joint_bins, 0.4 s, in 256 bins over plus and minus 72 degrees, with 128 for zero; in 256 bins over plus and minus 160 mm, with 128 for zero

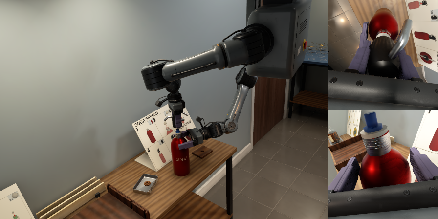R joints 31 1 -113 55 52 -4 -125, 423 175 977, 69 72 -9, 73 -69 0, 94. L joints 76 38 -97 106 -79 -15 26, 421 174 1089, 0 1 -100, 75 -66 -1, 47. Torso joints 665. Base. Camera -288 1211 1768, 54 -72 -43, -82 -56 -11

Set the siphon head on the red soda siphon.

128 128 128 128 128 128 128 255 128 127 125 127 132 127 128 100 129 128 128 128
